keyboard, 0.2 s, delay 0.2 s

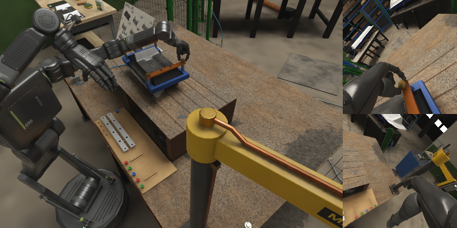R -271 452 595, -1 100 0, 94 0 -33, 96, tips 15 -12 123, 21 106 124, 4 106 125, -13 107 122, -28 104 102. L 26 692 1086, -1 100 0, -82 0 -57, 2, tips 0 -35 125, 29 -61 125, 6 -44 74, -10 -41 65, -21 -40 59. Base. Camera 1090, -4 73 69, 100 5 0

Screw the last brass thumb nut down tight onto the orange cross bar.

L> z15 thumb 11 7 0 index -10 -6 0
